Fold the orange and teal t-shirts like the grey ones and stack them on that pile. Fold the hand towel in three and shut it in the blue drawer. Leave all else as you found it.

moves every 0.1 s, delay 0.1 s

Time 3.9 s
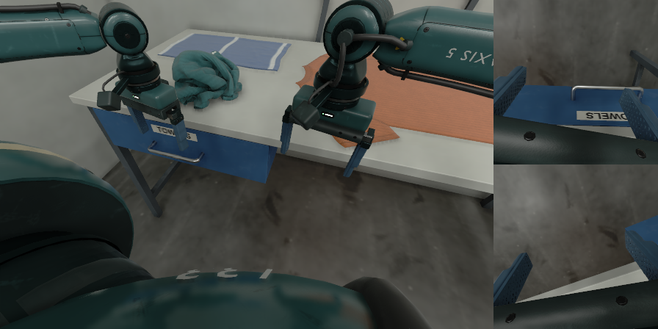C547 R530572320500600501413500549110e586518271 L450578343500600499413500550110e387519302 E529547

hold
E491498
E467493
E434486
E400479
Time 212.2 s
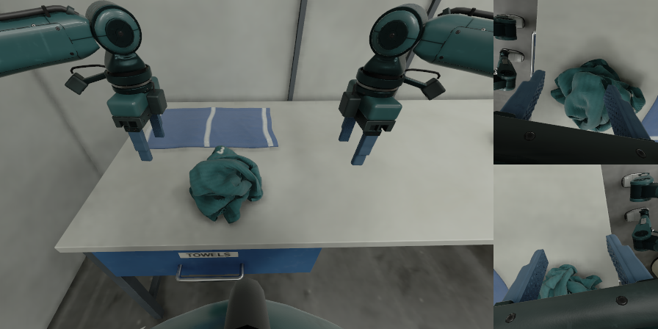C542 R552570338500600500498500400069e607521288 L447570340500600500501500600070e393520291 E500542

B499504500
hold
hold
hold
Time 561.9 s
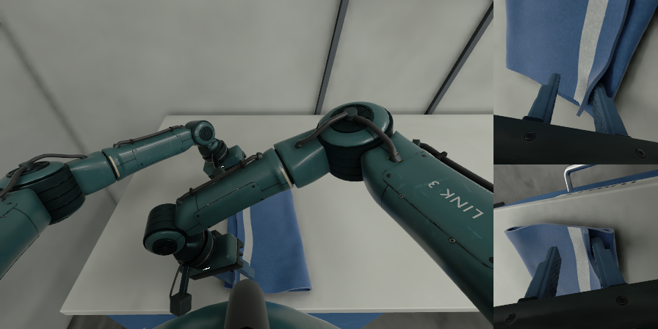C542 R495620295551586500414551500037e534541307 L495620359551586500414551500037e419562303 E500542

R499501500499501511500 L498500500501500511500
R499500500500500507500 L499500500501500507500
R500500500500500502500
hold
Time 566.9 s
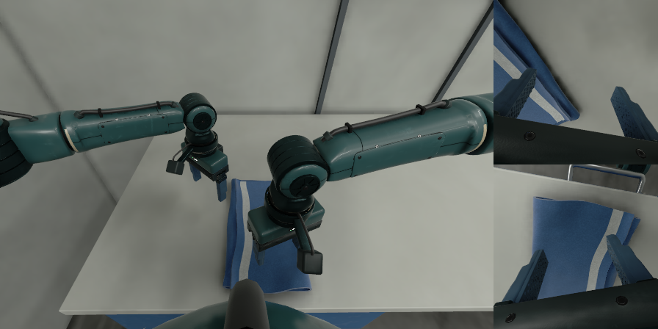C542 R515598297500600500409500459069e588529302 L473605341501600499428501569089e410543304 E500542

R533496500499485499500 L521508490500516500500
R532495500500485499500 L521506490500517500503
R532495500500485500500 L521506489500517500500
R533495500500484500496 L522507489500517500504
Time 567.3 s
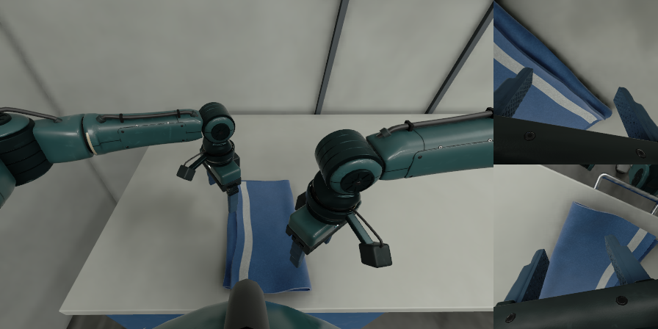C542 R529596297500600500420500440067e603529293 L482608337500600500447500585096e416544306 E500542

R533495500500484500500e529498470 L522507490500516500500
R532495500500485499500 L521507490500516500504
R532495500500485499500 L521507490500516500500
R533496500500484500497 L521507489499517500504
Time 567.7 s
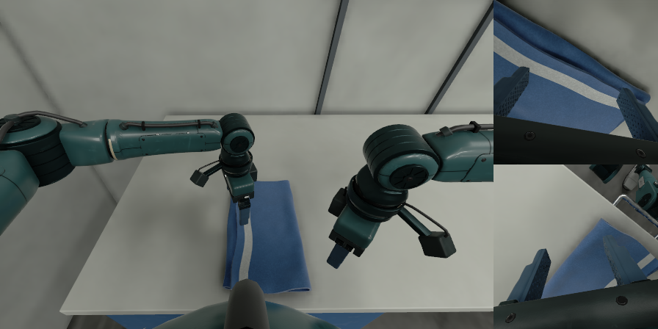C542 R543594297500600500436500423063e615529280 L491611333500600500470500595104e422546308 E500542

R533496501500484500500 L521506489500517500500
R531495501500485500500 L520507490500515500500
R523496500500485499500 L514509494500510500500
R516498500500484499500 L507510499500504500500
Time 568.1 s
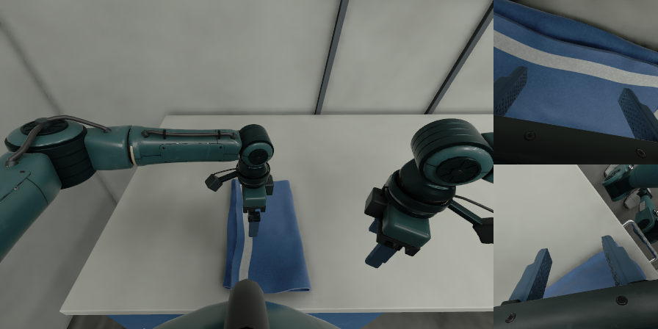C542 R558592297499600500458500409060e626532263 L501615328500600500496500600108e431549309 E500542

R512498500500484500500 L503511500500502500500
R511498500500485500500 L502512500
R511498500500485500500 L503512500500502500500
R511498501500486500500 L503511500
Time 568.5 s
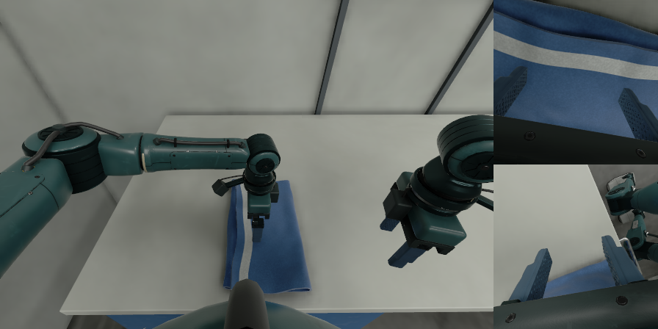C542 R563591297500600500477500403060e628533259 L503619328500600500499500600108e432551309 E500542

R507499500500491500500 L502510500
L501509500
L500508500
L500508500e501500500
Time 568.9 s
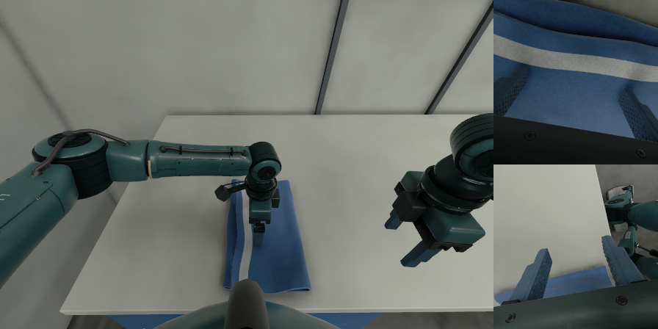C542 R566591297500600500491500400060e629534256 L504623328500600500500500600108e434553308 E500542

L500506500
hold
hold
hold
hold
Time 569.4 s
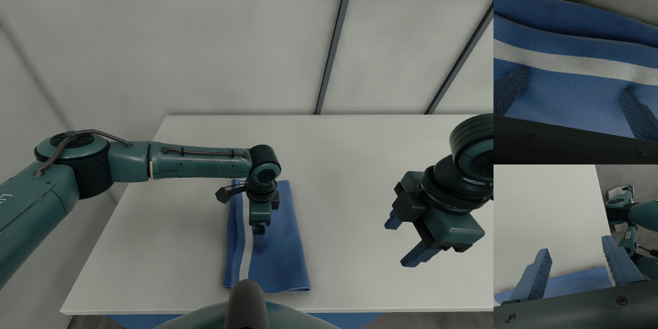C542 R566591297500600500491500400060e629534256 L504625328500600500500500600108e434553308 E500542

L500503500500496500500
L500502500501492500500
L500502500501489500500
L499503499501487500500
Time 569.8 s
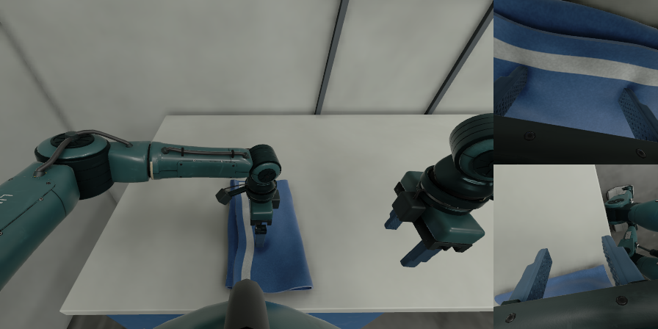C542 R566591297500600500491500400060e629534256 L504625328500600500493500600108e434553308 E500542

L499503499500486499500
L500503498500485499500
L500503498501485500500
L500502499501486500500
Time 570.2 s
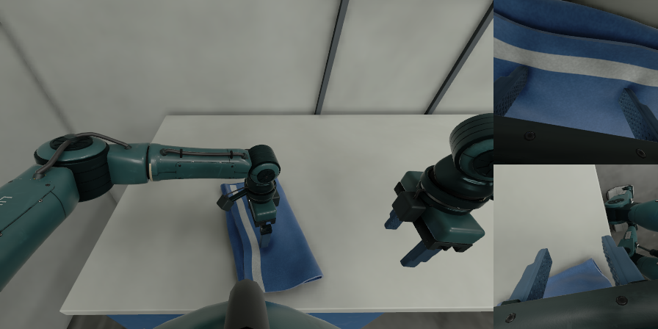C542 R566591297500600500491500400060e629534256 L504625327500600499473501596108e434554308 E500542

L500502499501486500500
L499503499501485500500
L499503499500485500500
L499503499500486500500e500500500
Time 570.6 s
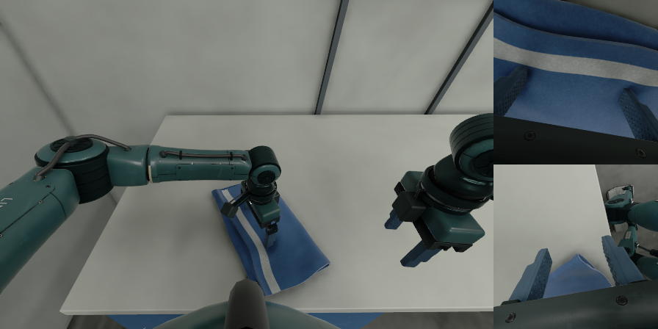C542 R566591297500600500491500400060e629534256 L504625327500600500454500589108e433555308 E500542

L500503499501486500500
L500502498501486500500
L499503498500485500500
L499503498500485500500
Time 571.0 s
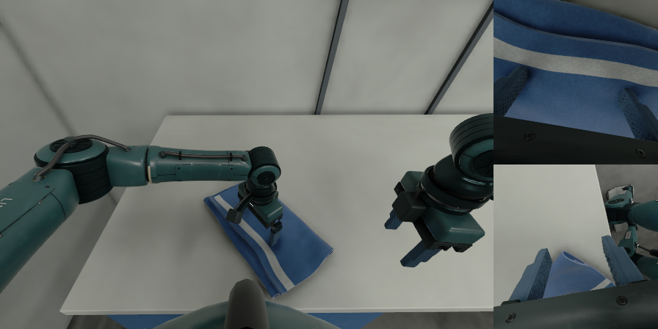C542 R566591297500600500491500400060e629534256 L504625326501600500437501578108e433555308 E500542

L500503497501486500500
L500503496501487500500
L499502495500486500500
L499503494500486501500
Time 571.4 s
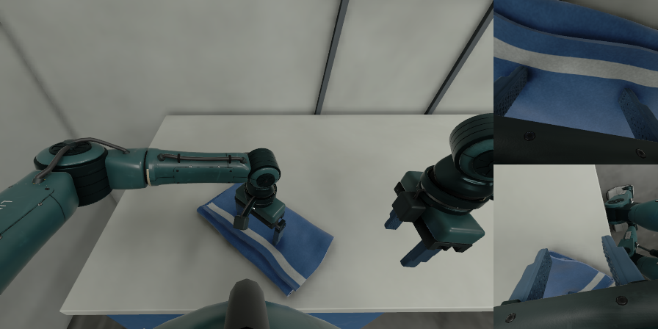C542 R566591297500600500491500400060e629534256 L504625325501600500423501564108e433556308 E500542

L500503494500486501500
L500502494500487500500e500500500
L500503494501487500500
L500503494501486500500
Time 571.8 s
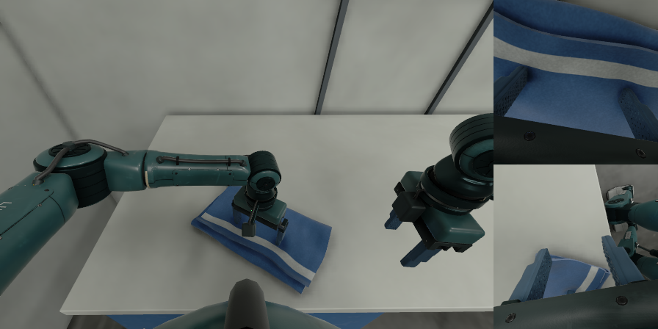C542 R566591297500600500491500400060e629534256 L504625323501600500412501548108e432557307 E500542

L499503494500486500500
L499503495500486500500
L499502495500486500500
L499502494500487500500
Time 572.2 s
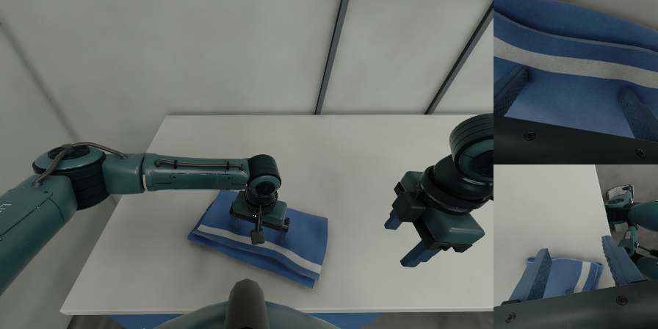C542 R566591297500600500491500400060e629534256 L504625320501600500404501529108e431558307 E500542

L499503494500487501500
L500503493500487501500
L500503486500488500500e499500500
L499503479500490500500e497502499
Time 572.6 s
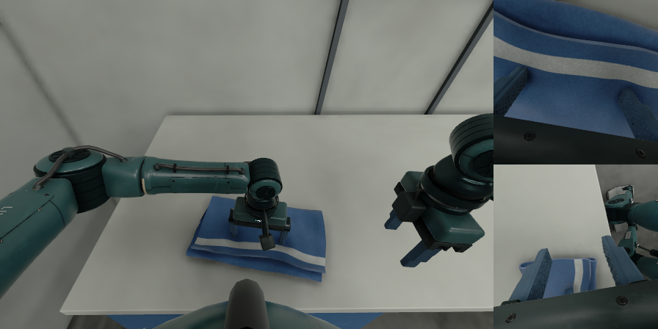C542 R566591297500600500491500400060e629534256 L504625318500600500401500511108e431559307 E500542

L499502475500491500500e497505498
L499503476499492500500e498506498
L499503484499495500500
hold
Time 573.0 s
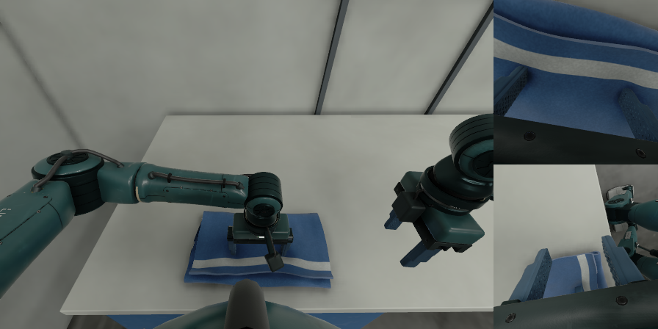C542 R566591297500600500491500400060e629534256 L504625308501600500400501499108e430560306 E500542

hold
hold
L499503488
L499503478
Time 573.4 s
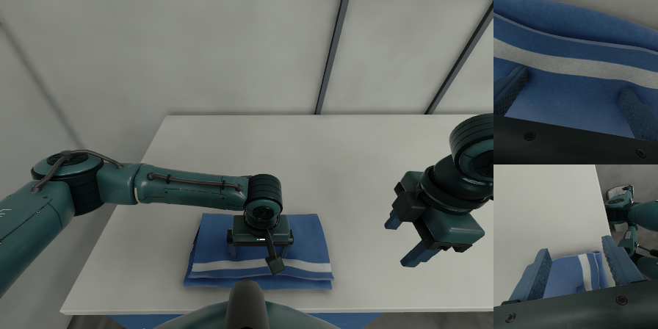C542 R566591297500600500491500400060e629534256 L504625308501600500400501498108e430560306 E500542

L499503473
L500503473
L500503473
L499503472499499500500
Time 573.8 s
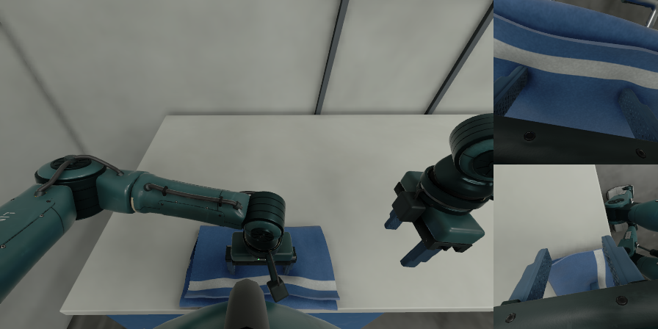C542 R566591297500600500491500400060e629534256 L504625297500600500400500498108e430562306 E500542

L499503472
L499503474e505504499
L500503483
hold
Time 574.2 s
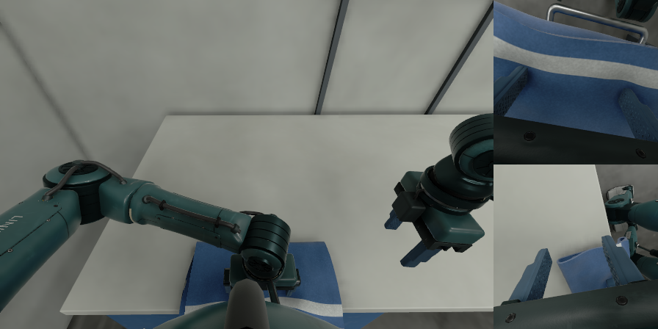C542 R566591297500600500491500400060e629534256 L504625286500600500400500498108e431564305 E500542

L499503498
hold
hold
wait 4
L499491499
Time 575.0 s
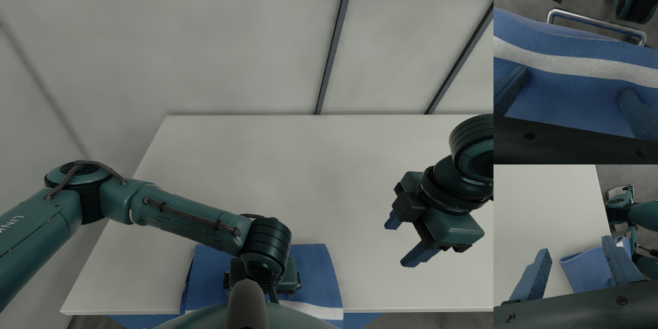C542 R566591297500600500491500400060e629534256 L504625286500600500400500498108e432564305 E500542

L498480499500502500490
L490478502500507500490
L481481505500513501488
L477483506500516501500
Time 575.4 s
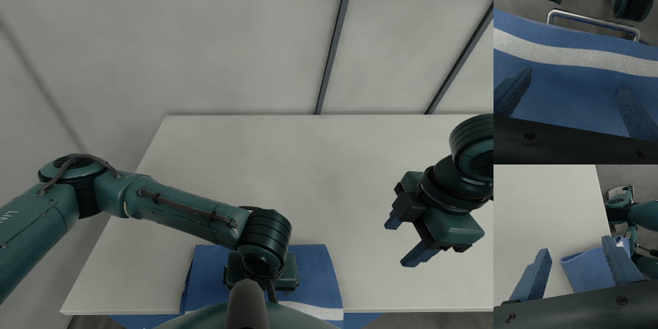C542 R566591297500600500491500400060e629534256 L502619286501600500400501502098e430561306 E500542

L477484505500516501487
L477484505500515501500
L477484505500515501492
L477484506499516501500
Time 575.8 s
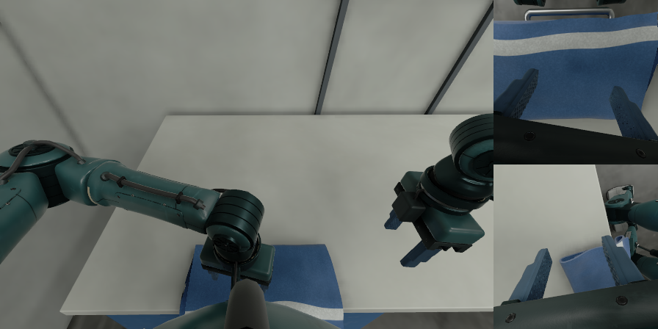C542 R566591297500600500491500400060e629534256 L492611288500600500403500526084e420554305 E500542

L477484506499516501491
L477484505500516501500
L477484505500516501492
L477484506500515501500
